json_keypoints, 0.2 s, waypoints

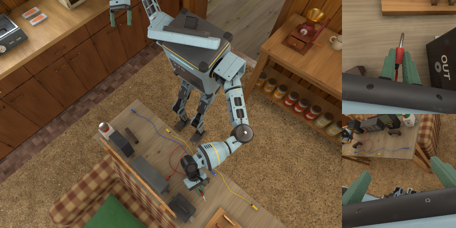R 230 -369 447, 58 48 -66, 35 -88 -33, 110. L 575 520 70, 18 59 -79, 95 -30 -1, 14. Base. Camera 765 553 1308, -31 -34 -89, -67 74 -5
{"right": {"points": [159.9, -426.8, 525.7, 206.9, -312.2, 468.5, 252.1, -426.1, 425.1]}, "left": {"points": [553.9, 449.0, 165.1, 591.1, 514.5, 70.2, 559.1, 524.6, 70.6]}, "base": [0.0, 0.0, 0.000]}

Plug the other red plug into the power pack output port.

{"right": {"points": [159.8, -426.7, 525.8, 206.9, -312.1, 468.6, 252.0, -426.1, 425.2]}, "left": {"points": [543.4, 451.3, 167.8, 585.1, 512.0, 72.6, 567.1, 521.2, 72.7]}, "base": [-0.1, 0.1, 0.000]}
